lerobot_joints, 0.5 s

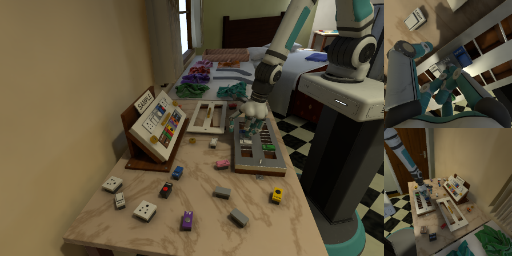R joints -8 21 136 -22 14 -132, 461 34 852, 19 -6 -98, -92 33 -20, 37, tips 0 -59 147, -20 7 91, 9 6 144, -8 5 144, 14 4 117. Torso joints 670. Base. Camera 780 683 1294, -13 -85 -51, -98 17 -5
{"j1.pos": -7.7, "j2.pos": 20.6, "j3.pos": 136.1, "j4.pos": -21.6, "j5.pos": 13.7, "j6.pos": -132.0, "grip.pos": 23, "thumb_x.pos": 0.0, "thumb_y.pos": -59.5, "thumb_z.pos": 146.6, "index_x.pos": -20.1, "index_y.pos": 7.3, "index_z.pos": 90.6, "middle_x.pos": 8.6, "middle_y.pos": 5.8, "middle_z.pos": 143.5, "ring_x.pos": -7.7, "ring_y.pos": 5.1, "ring_z.pos": 143.6, "little_x.pos": 14.2, "little_y.pos": 4.2, "little_z.pos": 116.8, "t1.pos": 669.7, "forward.pos": 0.0, "left.pos": 0.0, "turn_left.pos": 0.0}

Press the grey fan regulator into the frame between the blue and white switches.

{"j1.pos": -7.5, "j2.pos": 20.5, "j3.pos": 135.8, "j4.pos": -21.4, "j5.pos": 14.3, "j6.pos": -132.6, "grip.pos": 29, "thumb_x.pos": 0.0, "thumb_y.pos": -58.7, "thumb_z.pos": 146.5, "index_x.pos": -19.6, "index_y.pos": 6.7, "index_z.pos": 92.8, "middle_x.pos": 9.0, "middle_y.pos": 13.0, "middle_z.pos": 147.1, "ring_x.pos": -8.9, "ring_y.pos": 13.7, "ring_z.pos": 148.4, "little_x.pos": 16.9, "little_y.pos": 5.4, "little_z.pos": 112.9, "t1.pos": 668.3, "forward.pos": 0.1, "left.pos": -0.1, "turn_left.pos": 0.0}
